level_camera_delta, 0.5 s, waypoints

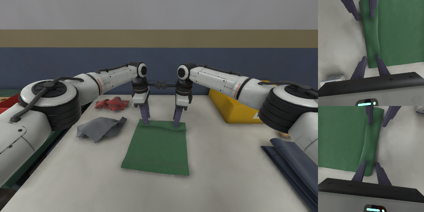R 86 416 452, -9 100 0, 10 1 99, 37. L -64 417 468, 9 100 -2, -11 -1 -99, 37. Base. Head 0 36. Camera 448, 0 58 81, 100 0 0

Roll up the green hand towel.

R500515500497500500495 L499515500497500501495 B500500500 E500500
